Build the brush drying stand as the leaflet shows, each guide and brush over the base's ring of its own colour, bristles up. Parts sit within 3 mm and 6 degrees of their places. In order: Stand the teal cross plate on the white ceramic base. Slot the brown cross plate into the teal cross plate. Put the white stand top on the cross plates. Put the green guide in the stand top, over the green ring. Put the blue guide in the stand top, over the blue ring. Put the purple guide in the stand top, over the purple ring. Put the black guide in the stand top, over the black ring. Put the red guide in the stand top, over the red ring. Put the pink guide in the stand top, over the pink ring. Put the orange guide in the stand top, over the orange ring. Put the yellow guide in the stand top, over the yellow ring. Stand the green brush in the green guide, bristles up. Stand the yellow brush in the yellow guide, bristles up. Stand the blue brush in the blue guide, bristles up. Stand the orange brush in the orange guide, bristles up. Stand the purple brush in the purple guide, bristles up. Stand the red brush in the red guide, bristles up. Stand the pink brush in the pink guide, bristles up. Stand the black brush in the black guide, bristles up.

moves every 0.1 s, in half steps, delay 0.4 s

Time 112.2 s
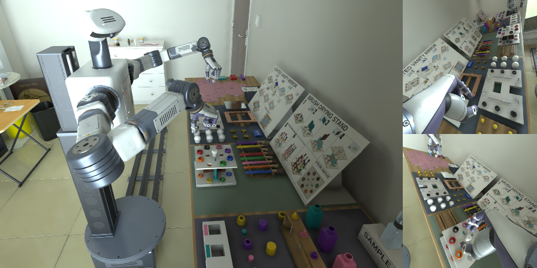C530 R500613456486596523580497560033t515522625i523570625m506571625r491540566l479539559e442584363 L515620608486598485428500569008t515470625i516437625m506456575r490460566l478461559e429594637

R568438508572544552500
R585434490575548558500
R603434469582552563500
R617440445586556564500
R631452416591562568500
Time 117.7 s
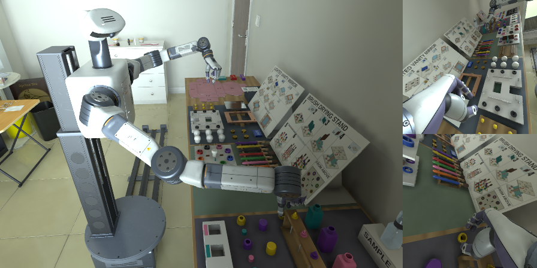C530 R568658397500600500559500581033t515522625i523570625m506571625r491540566l479539559e478611394 L515620608486598485428500569008t515470625i516437625m506456575r490460566l478461559e429594637

R500532500
R500524500t500506500i500495500
R500516500t500506500i500495500m500495500
Rt500505500i500495500m500495500
Rt500500499i500499500
R500502500t500505498i500498499m500499499
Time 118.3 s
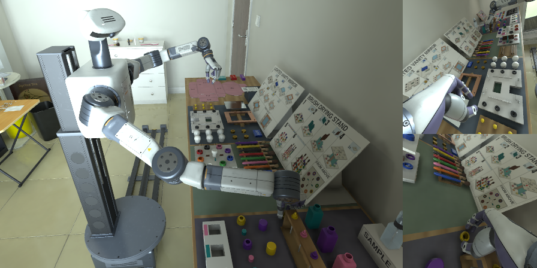C530 R568662397500600500559500581026t515526625i523567626m506567625r491540566l479539559e479612395 L515620608486598485428500569008t515470625i516437625m506456575r490460566l478461559e429594637

Rt501510497i500497498m500499498r500500497l500501498
R500502500m500499499l501500497
Rt501509498
R496488503t500507498i499496499m500497499r500500497l501501498
R491468507m500496499l500500498
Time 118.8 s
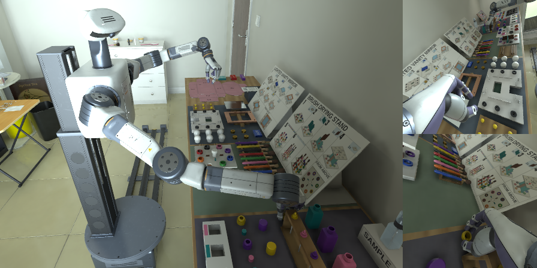C530 R568664397500600500559500581021t515528625i524564626m506564626r491540566l479539559e479613396 L515620608486598485428500569008t515470625i516437625m506456575r490460566l478461559e429594637

R476454518500502500500r499500497l500500498e463506453
R454452533t501507499r499500497l500500498
R436458546
R427456555
R420456562r500501499l500501499
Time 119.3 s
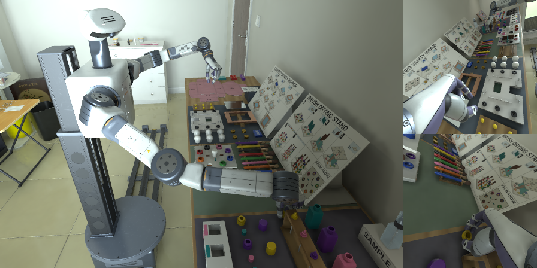C530 R568661397500600500559500581019t515530624i524564625m506565625r491540561l479540555e477613394 L515620608486598485428500569008t515470625i516437625m506456575r490460566l478461559e429594637

R416458565
R414460565
R416460563
R416458563r500501499e455474466
R418458562e462470471
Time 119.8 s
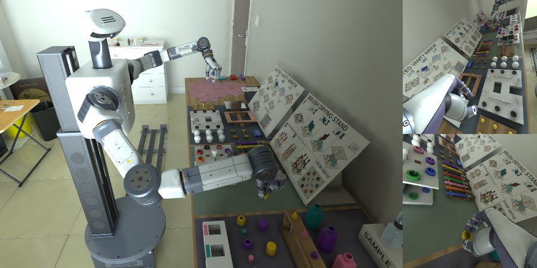C530 R552650409500600499560500580019t515530625i524564625m506565625r490540559l479540553e461616378 L515620608486598485428500569008t515470625i516437625m506456575r490460566l478461559e429594637

R418460564
R416466563
R421478558
R433496552
R447514540
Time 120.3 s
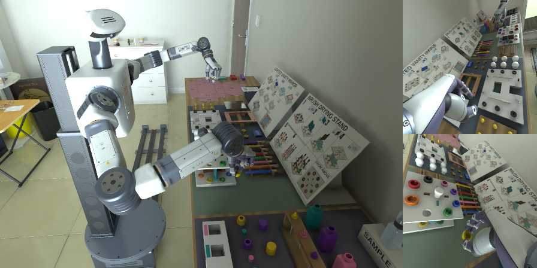C530 R529639426500600499560500580019t515530625i524564625m506565625r490541558l478541553e447611368 L515620608486598485428500569008t515470625i516437625m506456575r490460566l478461559e429594637

R467528525
R484532512
R495522505
R500508500t502508498r500501500
hold
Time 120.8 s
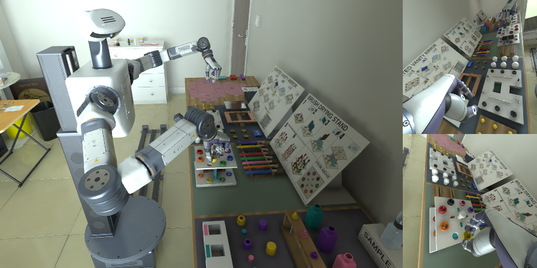C530 R510636440500600499560500580019t515530625i524564625m506565625r490542558l478541553e441607364 L515620608486598485428500569008t515470625i516437625m506456575r490460566l478461559e429594637

hold
hold
R499504496
R499508494
R499510496
